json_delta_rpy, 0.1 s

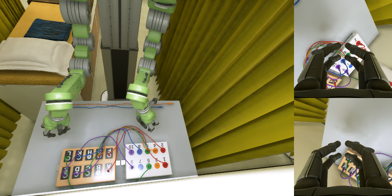R 552 -294 154, 9 -35 -93, -38 85 -36, 10, tips 18 -13 147, 18 13 147, -18 12 146, -18 -12 146. L 551 152 173, 18 33 -93, 69 63 36, 9, tips 18 12 147, 18 -13 146, -18 -13 147, -18 12 147. Base. Camera 795 4 851, -51 19 -84, 10 98 16

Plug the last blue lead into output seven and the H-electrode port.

{"right": {"position": {"x": -15.8, "y": -6.2, "z": -2.8}, "rotation": {"roll": -2.6, "pitch": 3.7, "yaw": 3.7}}, "left": {"position": {"x": -14.8, "y": 9.7, "z": -4.4}, "rotation": {"roll": 3.3, "pitch": 2.9, "yaw": -2.9}}}
